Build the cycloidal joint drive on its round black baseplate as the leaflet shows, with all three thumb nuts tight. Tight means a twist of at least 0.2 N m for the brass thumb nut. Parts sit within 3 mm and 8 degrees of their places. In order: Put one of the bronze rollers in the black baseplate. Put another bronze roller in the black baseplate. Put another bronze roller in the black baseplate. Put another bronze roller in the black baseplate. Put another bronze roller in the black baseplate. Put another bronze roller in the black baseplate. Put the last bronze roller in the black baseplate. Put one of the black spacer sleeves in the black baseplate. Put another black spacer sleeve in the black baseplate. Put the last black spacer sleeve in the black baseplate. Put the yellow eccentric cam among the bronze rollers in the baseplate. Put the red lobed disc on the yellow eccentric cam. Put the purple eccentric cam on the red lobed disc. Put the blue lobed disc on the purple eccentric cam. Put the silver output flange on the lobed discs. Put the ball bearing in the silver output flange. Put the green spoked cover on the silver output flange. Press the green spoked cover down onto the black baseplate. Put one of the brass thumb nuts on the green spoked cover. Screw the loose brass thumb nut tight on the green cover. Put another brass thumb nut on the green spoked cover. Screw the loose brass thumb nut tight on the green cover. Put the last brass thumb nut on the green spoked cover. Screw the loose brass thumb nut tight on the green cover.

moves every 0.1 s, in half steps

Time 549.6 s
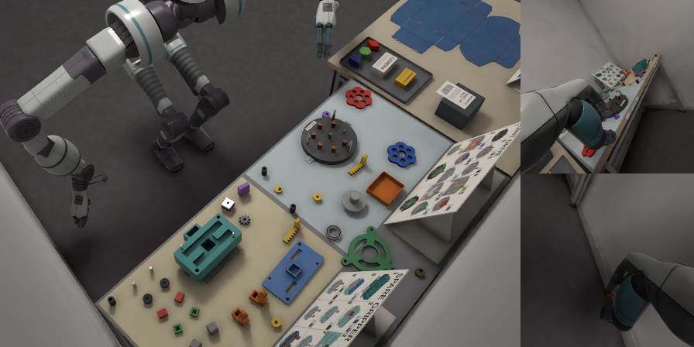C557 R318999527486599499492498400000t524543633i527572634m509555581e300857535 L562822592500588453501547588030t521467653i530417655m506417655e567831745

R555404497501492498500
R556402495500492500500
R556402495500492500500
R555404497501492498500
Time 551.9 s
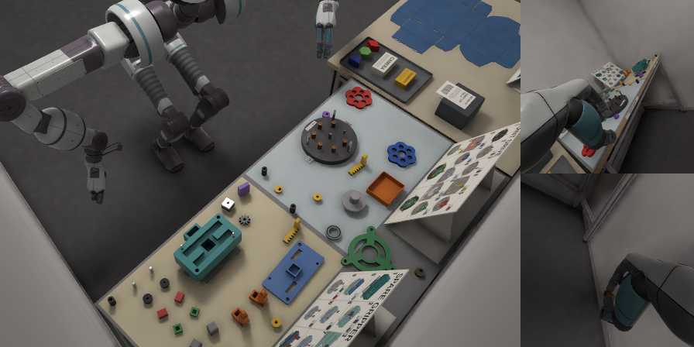C557 R348964525486599497506498400000t524543633i527572634m509555581e306812521 L562822592500588453501547588030t521467653i530417655m506417655e567831745

R500488500e496488505 Le495492503
R500484500e495486506
R500482500e496482505 Le495492503
R500480500e496480505 L500504500e495492503
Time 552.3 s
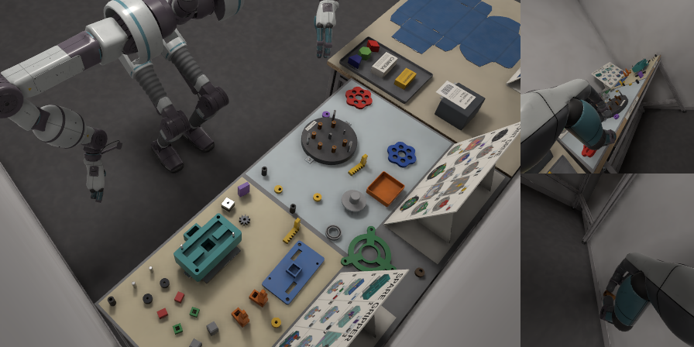C557 R348961525486599497506498400000t524543633i527572634m509555581e305809522 L562822592499588453501547588030t521467653i530417655m506417655e566830746

R497476500e495476506 Le493488505
R500476500e495476506 Le493488505
R501472498e495474506 Le493486505
R500472500e494472508 Le493486505
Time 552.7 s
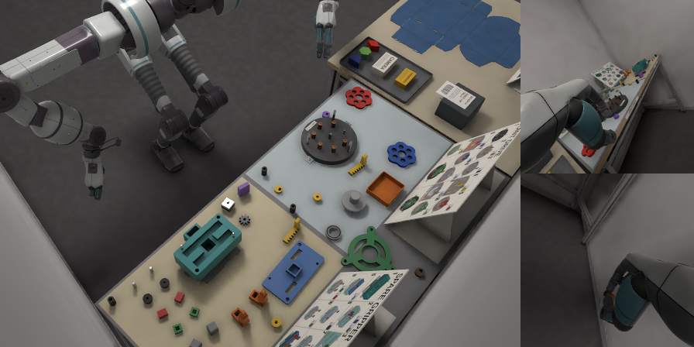C557 R348956525486599497506498400000t524543633i527572634m509555581e304804523 L562822592500588453501547588030t521467653i530417655m506417655e565827747

R500468500e494468508 Le492484506
R500466500e494468508 Le491484505
R500464500e494464508 Le489482507
R500464500e492464509 Le489482507
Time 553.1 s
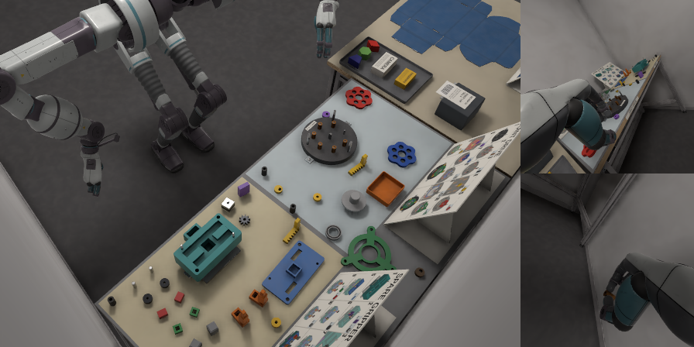C557 R348948525486599497506498400000t524543633i527572634m509555581e302797524 L562822592500588453501547588030t521467653i530417655m506417655e563824748

R500462500e492464509 Le489482507
R500458500e494460508 Le491482505
R500458500e494458508 Le491480505
R500458500e495458506 Le491482505
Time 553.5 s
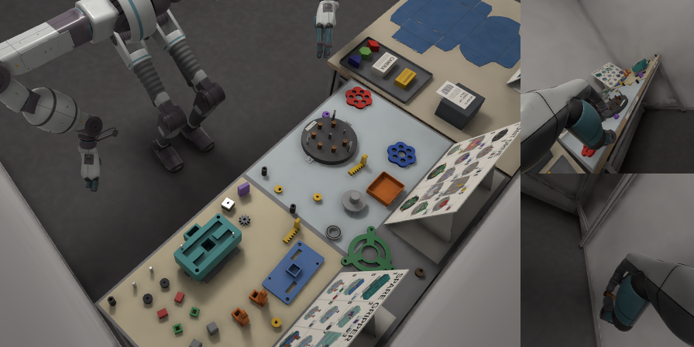C557 R348940525486599497506498400000t524543633i527572634m509555581e301789526 L562822592499588453501547588030t521467653i530417655m506417655e561820749

R500456500e495456506 L500500500e491482505
R500454500e496454505 Le491484505
R500454500e496456505 Le489484504
R500454500e496454505 Le489482504
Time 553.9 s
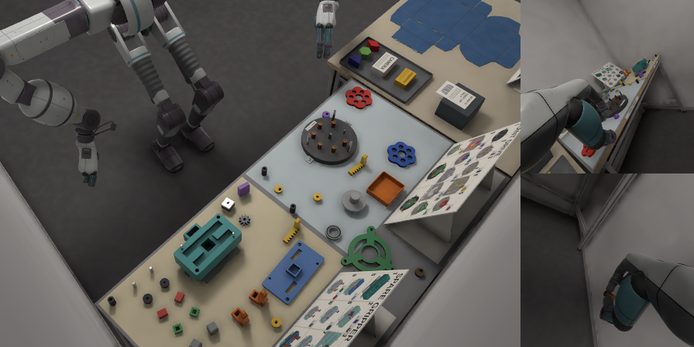C557 R348930525486599497506498400000t524543633i527572634m509555581e300779527 L562822592500588453501547588030t521467653i530417655m506417655e559816750

R500456500e495456506 Le489482504
R501458498e495460506 Le489482504
R500458500e495460506 Le489482504
R500458500e496458505 Le489482504
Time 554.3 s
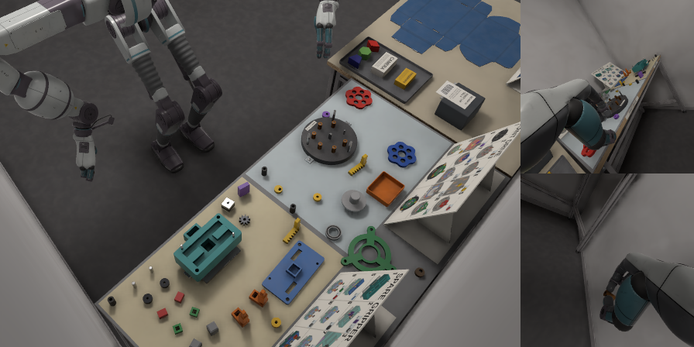C557 R348921525486599497506498400000t524543633i527572634m509555581e299771528 L562822592500588452501548588030t521467653i530417655m506417655e557813751

R500458500e496458505 Le489482504
R500458500e496458505 Le489482504
R500458500e495460506 Le487482503
R500456500e495456506 L499502502e487482503
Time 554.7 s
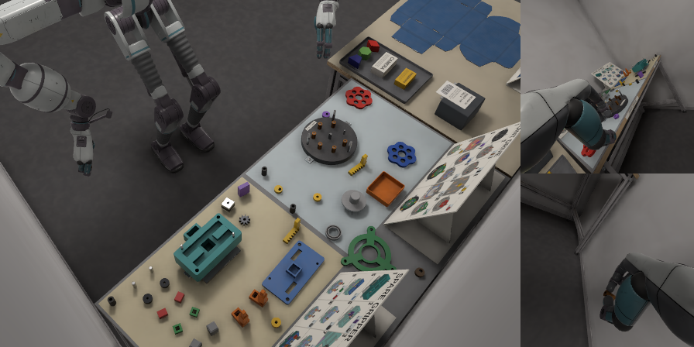C557 R348912525486599497506498400000t524543633i527572634m509555581e298762529 L562822592499588453501547588030t521467653i530417655m506417655e554809751

R500458500e495460506 Le487482503
R500458500e495460506 Le489482501
R501460498e495462506 Le489482501
R501460498e495462506 Le489482501
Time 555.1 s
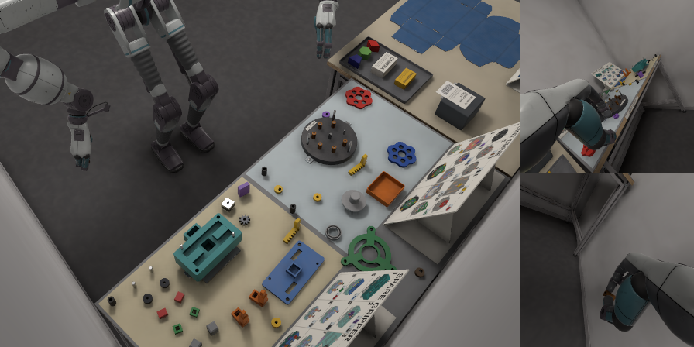C557 R348904525486599497506498400000t524543633i527572634m509555581e297753531 L562822592500588453501547588030t521467653i530417655m506417655e552806752

R501460498e495462506 L498500499e489482501
R500460500e494462508 Le487482500
R500458500e494460508 L500500500e487480500
R500458500e492462509 Le486480501
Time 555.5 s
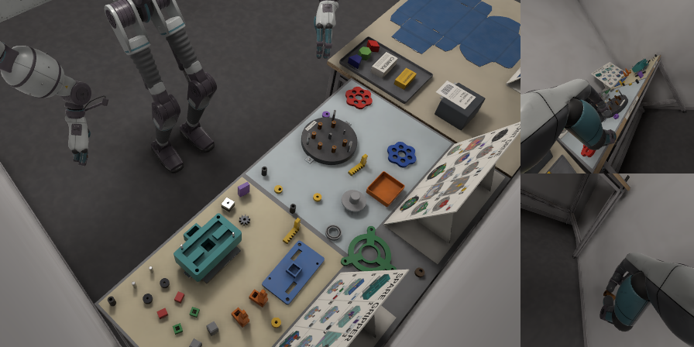C557 R348895524486599497506498400000t524543633i527572634m509555581e296745532 L562822592500588452501548588030t521467653i530417655m506417655e549802752

R500458500498500499500e492460509 Le484480500
R501458498e488462511 Le484478500
R500458500e487462513 Le484476500
R500460500e487464513 Le483478499
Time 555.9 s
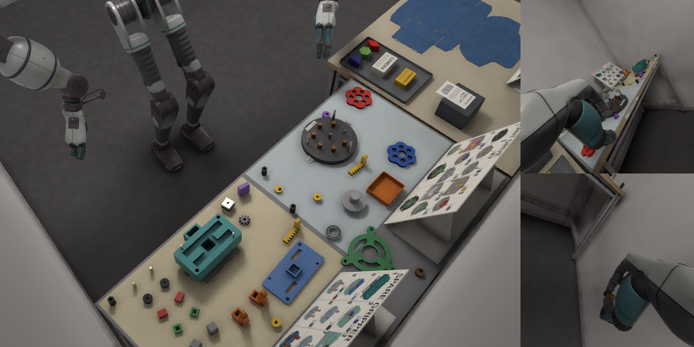C557 R349887524487599496506497400000t524543633i527572634m509555581e294737534 L562822592499588452501548588030t521467653i530417655m506417655e546797752

R500462500e486468514 Le481478497
R500466500e483472517 Le481478497
R500468500e484472516 Le484480497
R500468500e488474514 L499500502e487482497
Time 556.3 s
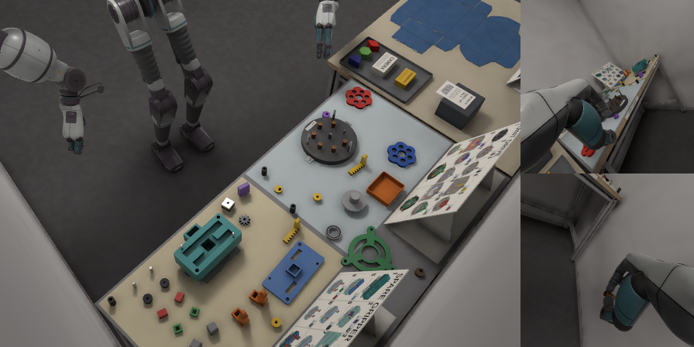C557 R349879524487599496506497400000t524543633i527572634m509555581e291731538 L562822592499588452501548588030t521467653i530417655m506417655e542793751

R500470500e490474512 Le488486498
R500472500e488478514 Le490486497
R500476500e490480512 Le490488497
R500478500e490482512 L500496500e491488498
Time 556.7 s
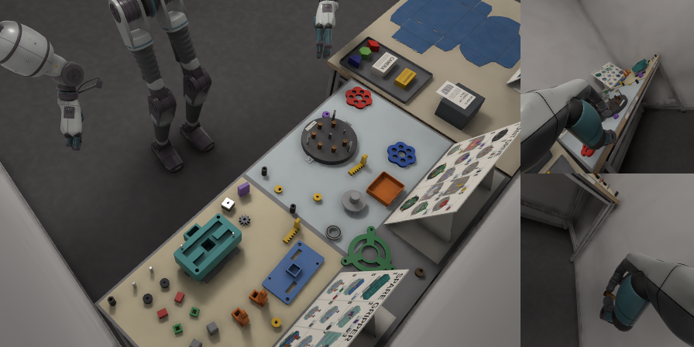C557 R349873524487599496506497400000t524543633i527572634m509555581e288727540 L562822592499588452501548588030t521467653i530417655m506417655e540790751

R499482502e491484511 Le493490496
R500482500e492486509 Le493492496
R500484500502500501500e492488509
R500488500e494490508 L500496500
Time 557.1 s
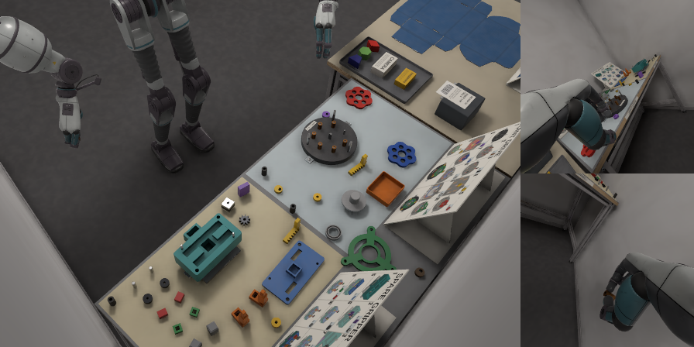C557 R348870525486599497506498400000t524543633i527572634m509555581e286724542 L562822592499588453501547588030t521467653i530417655m506417655e538789750

R499490502e495492506
hold
hold
R500498500 L501498498
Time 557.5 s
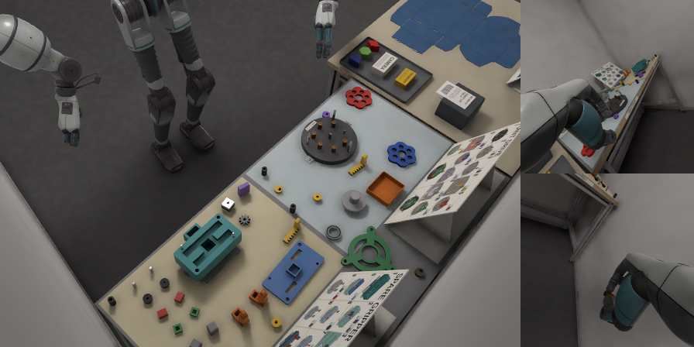C557 R348869525486599497506498400000t524543633i527572634m509555581e286723543 L562822592499588453501547588030t521467653i530417655m506417655e537788750

L501496498
hold
hold
B502500500
B508500500
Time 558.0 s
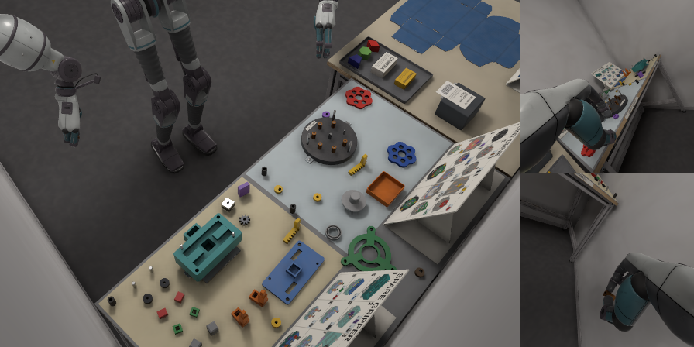C557 R348869525486599497506498400000t524543633i527572634m509555581e286723543 L562822592500588453501547588030t521467653i530417655m506417655e538788750

B519500500
B531500500
B542500500
B551500500
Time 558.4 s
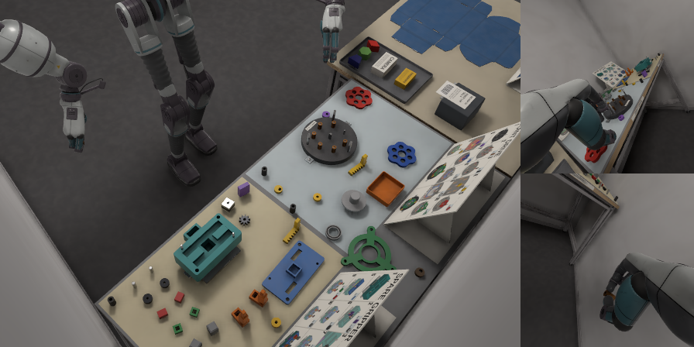C557 R355868517486599497506498400000t524543633i527572634m509555581e293723534 L569821584500588452501548588030t521467653i530417655m506417655e545788741

R503502497502500501500 B559499501
R501500498 B564499501
B568500500
B569500500
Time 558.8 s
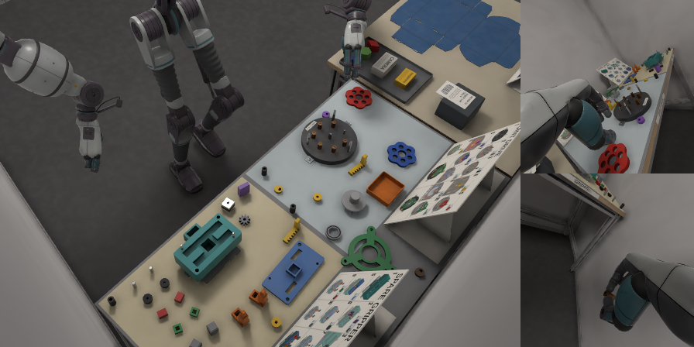C557 R373869496486599498506498400000t524543633i527572634m509555581e311723514 L587822564500588453501547588030t521467653i530417655m506417655e562788722

B569500500
B566499501
B561499500
B555500500
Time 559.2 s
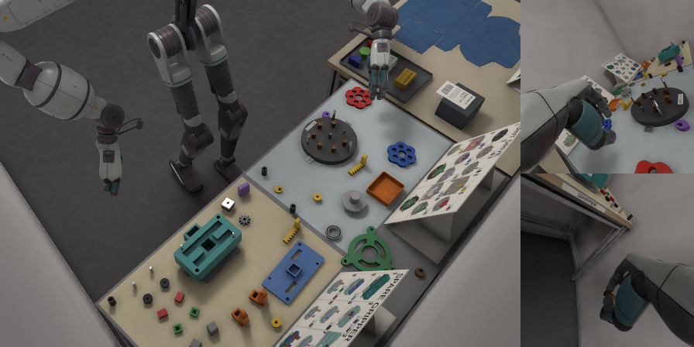C557 R391869475486599498507499400000t524543633i527572634m509555581e329723493 L606822542499588453501547588030t521467653i530417655m506417655e580788701

B547500500
B537500500
R499498504 B526500500
B515500500
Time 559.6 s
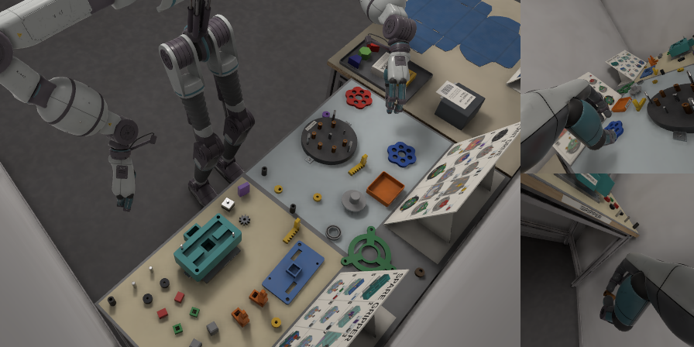C557 R402869463485599498506499400000t524543633i527572634m509555581e340723481 L616822530499588453501547588030t521467653i530417655m506417655e591788688

hold
hold
hold
hold
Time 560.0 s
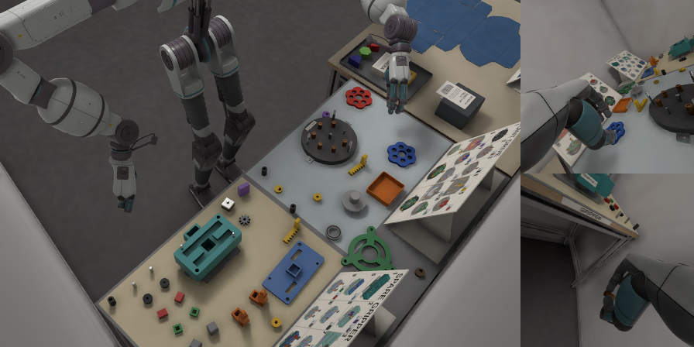C557 R402869462486599498506498400000t524543633i527572634m509555581e340723480 L616822530500588453501547588030t521467653i530417655m506417655e592788687

hold
hold
hold
hold
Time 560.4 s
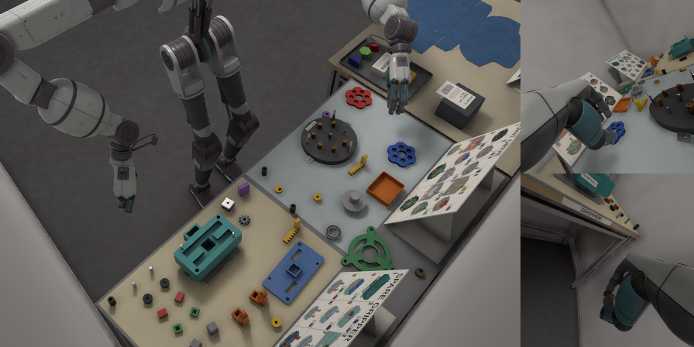C557 R403869462486599498506499400000t524543633i527572634m509555581e341723480 L617822529500588453501547588030t521467653i530417655m506417655e592788687

hold
hold
R508486491500500497500
R515468479501498496500
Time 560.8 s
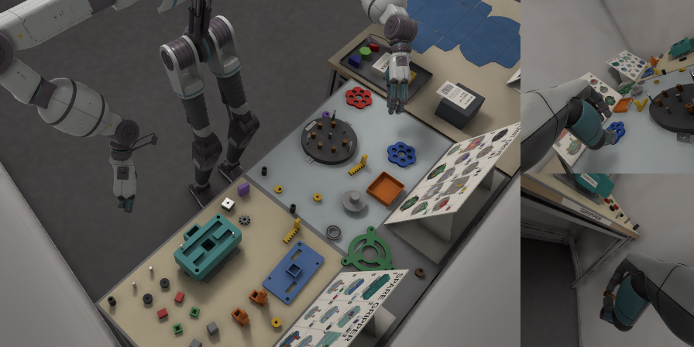C557 R403868461487599498506498400000t524543633i527572634m509555581e341722480 L617822529500588453501547588030t521467653i530417655m506417655e592788687

R521452468501496493500
R525442464501496493500
R533428455501496490500
R538420448500494487500
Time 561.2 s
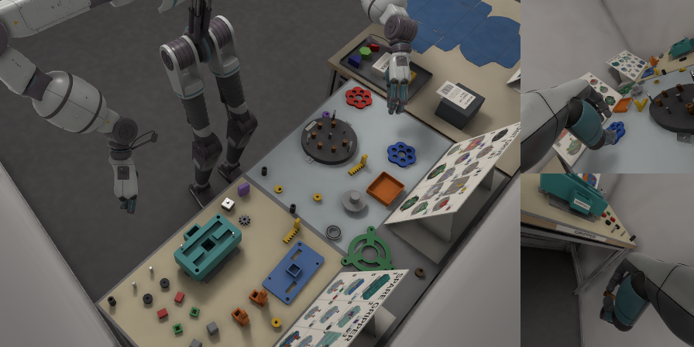C557 R408858455491600498509498400000t524543633i527572634m509555581e341711480 L617822529500588453501547588030t521467653i530417655m506417655e592788687

R538416446500494487500
R538414446503494487500
R541414445503496487500
R543416445502496486500
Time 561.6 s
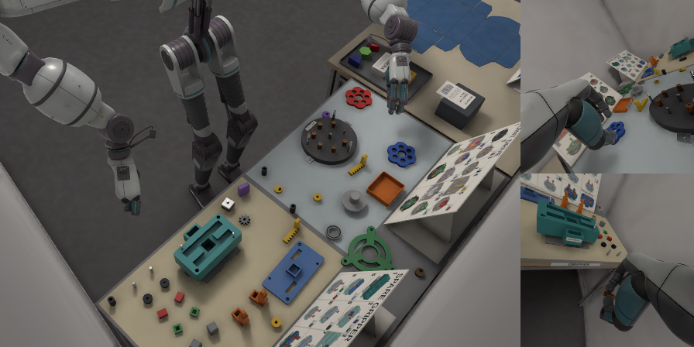C557 R417838442501600499513499401000t524543633i527572634m509555581e342695483 L617822529500588453501547588030t521467653i530417655m506417655e592788687

R553422453501496483500
R565428460503498481500
R580444476502500478500
R593462492502504478500
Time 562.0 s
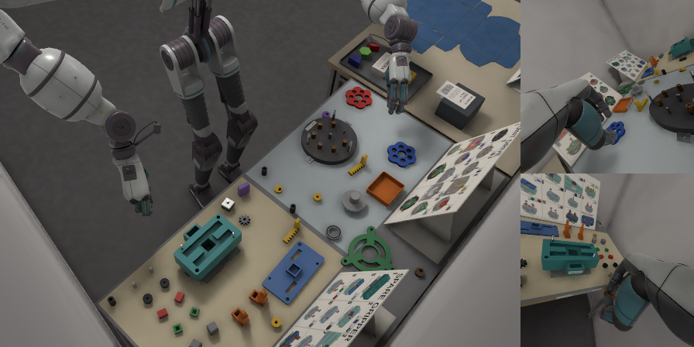C557 R429825434511599500514498401000t524543633i527572634m509555581e342689485 L617822529500588453501547588030t521467653i530417655m506417655e592788687

R600482508502506476500
R602494518502508476500
R603500521501508477500
R604500522501508477500
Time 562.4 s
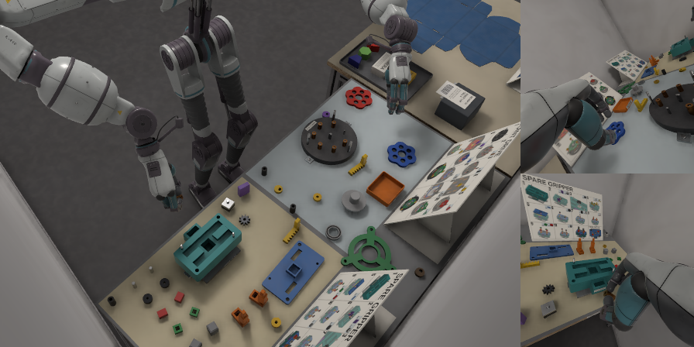C557 R453821437530596501508498400000t524543633i527572634m509555581e341705481 L617822529500588453501547588030t521467653i530417655m506417655e592788687

R604502525501508477500
R604502525499508476500
R602502525499510476500
R601502530501510474500
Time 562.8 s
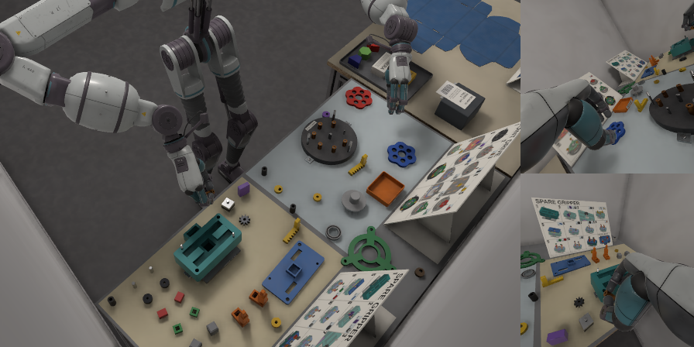C557 R476821442545589499502498400000t524543633i527572634m509555581e344730476 L617822529500588453501547588030t521467653i530417655m506417655e592788687

R598504538501508474500
R595506548498508475500
R588508560498510475500
R581510571498510472500
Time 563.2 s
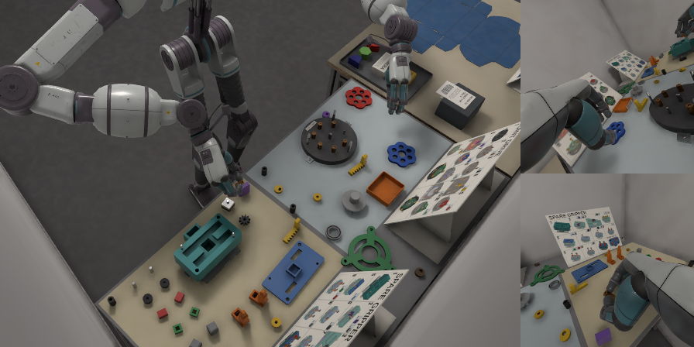C557 R494821449558581496496498400000t524543633i527572634m509555581e352757475 L617822529500588453501547588030t521467653i530417655m506417655e592788687

R573514577498510472500
R570516585498510472500
R567514588496512471500
R566514587496512471500e556632560
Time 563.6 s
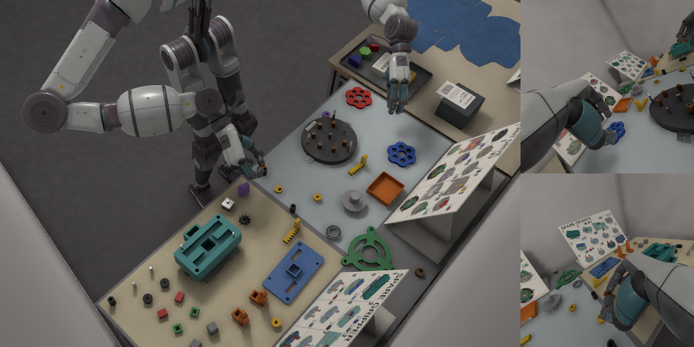C557 R512824468574566489487498401000t524543633i527572634m509555581e363785483 L617822529500588453501547588030t521467653i530417655m506417655e592788687

R566516587495510472500e560624566
R567518588495510472500e565620575
R567524588495510472500e566614587
R566528584495510472500e565602591
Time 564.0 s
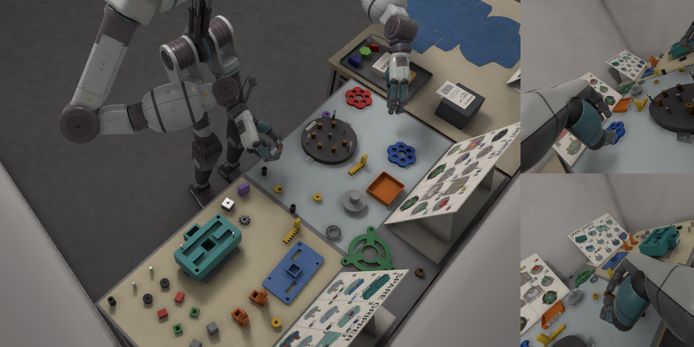C557 R526826486585550481479498402000t524543633i527572634m509555581e376810498 L617822529500588453501547588030t521467653i530417655m506417655e592788687

R554546569495508478500e553580583
R542564553496506483500e536556569
R522568529e517530543
R507564511e502512523
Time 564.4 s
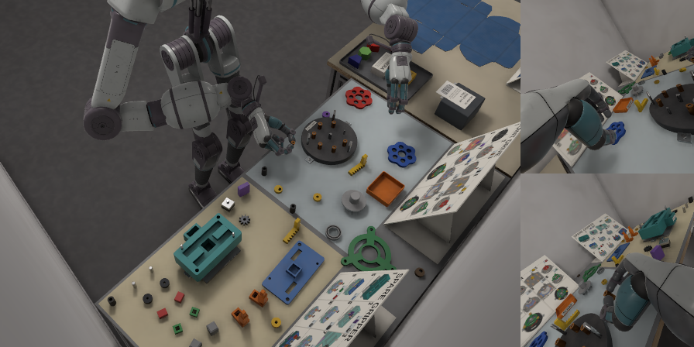C557 R536835496589539475474498403000t524543633i527572634m509555581e385823512 L617822529500588453501547588030t521467653i530417655m506417655e592788687

R498552499e495504509
R500532497e496502505
R500518500e497500503
Re499500502
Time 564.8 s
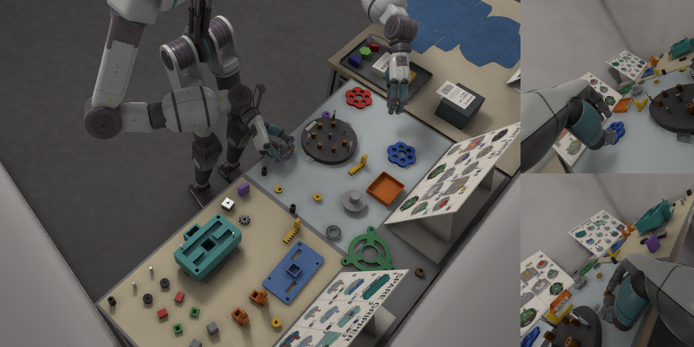C557 R536845497589538476474498403000t524543633i527572634m509555581e384824514 L617822529500588453501547588030t521467653i530417655m506417655e592788687

hold
R497502500
hold
hold
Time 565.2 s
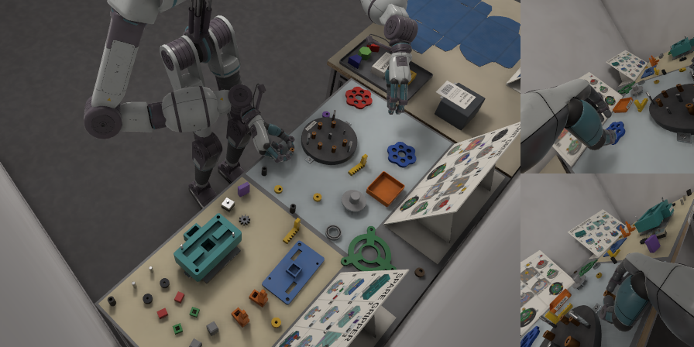C557 R536845497589539476474498403000t524543633i527572634m509555581e384824514 L617822529500588453501547588030t521467653i530417655m506417655e592788687

R502506501
R503514500
R501518498
R500516500
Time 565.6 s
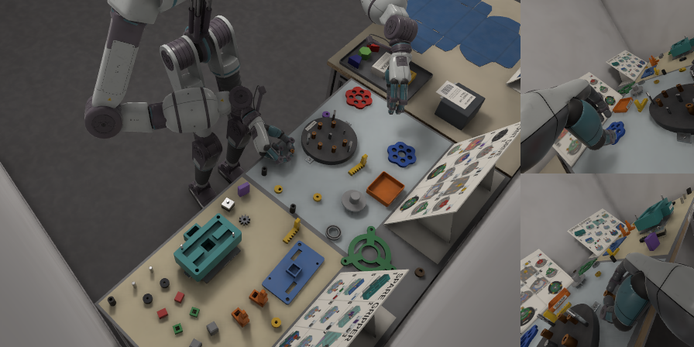C557 R536847497589539476475498403000t524543633i527572634m509555581e384824515 L617822529500588453501547588030t521467653i530417655m506417655e592788687

R500514500
R500512500
R500508500
R500506500
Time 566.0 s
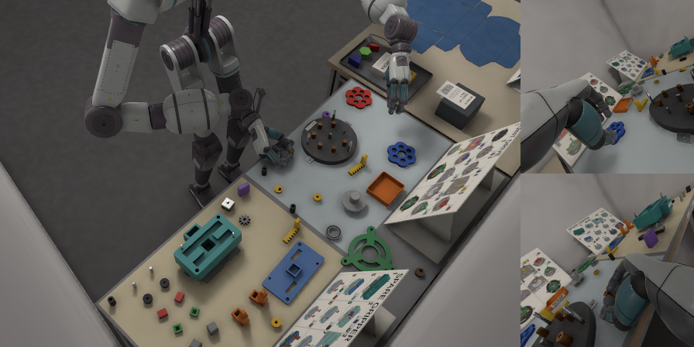C557 R536849497589539476474498403000t524543633i527572634m509555581e384824515 L617822529500588453501547588030t521467653i530417655m506417655e592788687

R500506500
hold
R500504500501500498500
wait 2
R499504502
R496504502e498498496
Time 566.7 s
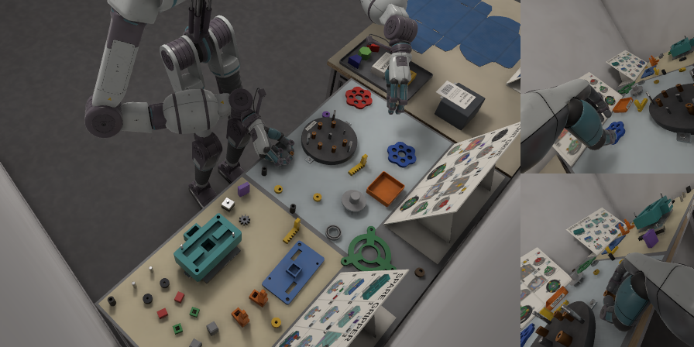C557 R536850497589539476475498403000t524543633i527572634m509555581e384825516 L617822529500588453501547588030t521467653i530417655m506417655e592788687

hold
R494504500
hold
hold
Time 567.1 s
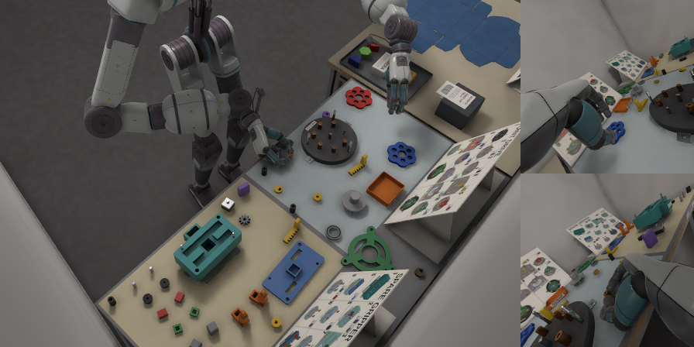C557 R535850497589539476475498403000t524543633i527572634m508555581e384824515 L617822529500588453501547588030t521467653i530417655m506417655e592788687

hold
Rt500501500
Rt501500500i500499500
Rt500499500i500501500
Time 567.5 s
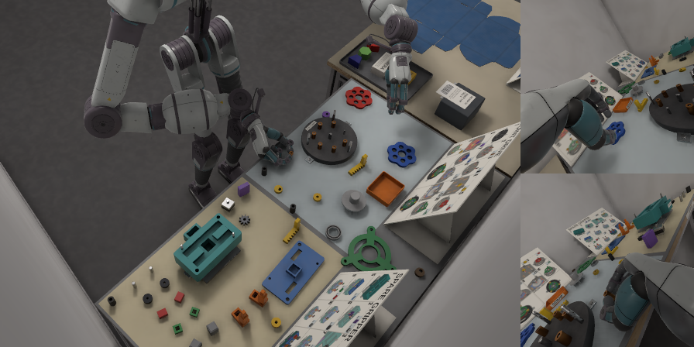C557 R535850497589539476475498403001t524542633i527572635m508555581e384824515 L617822529500588453501547588030t521467653i530417655m506417655e592788687

hold
Rt500499500i500502500
Rt500498500
Rt500495500i499505500m500500501
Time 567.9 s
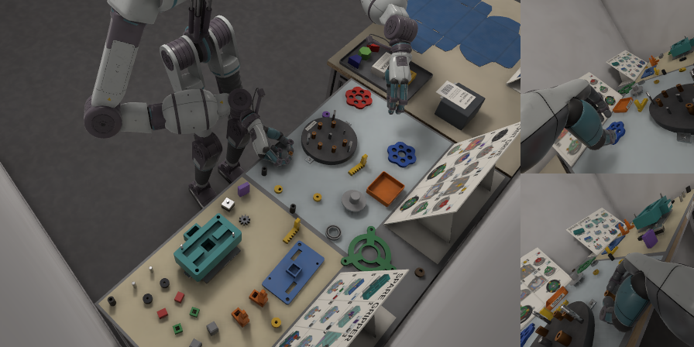C557 R535850497589539476475498403004t524540633i527574635m508555581e384824515 L617822529500588453501547588030t521467653i530417655m506417655e592788687

Rt500492500i499508500m500499506
Ri499508500m500500508
Rm500500507
Rm500501507
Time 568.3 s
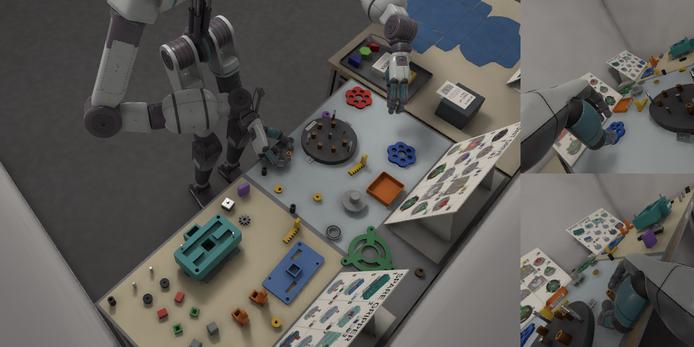C557 R535850497589539476474498403014t524533633i526583635m508553588e384824515 L617822529500588453501547588030t521467653i530417655m506417655e592788687

Rm500501508
Rm500502508
Rm500503507
R498496499
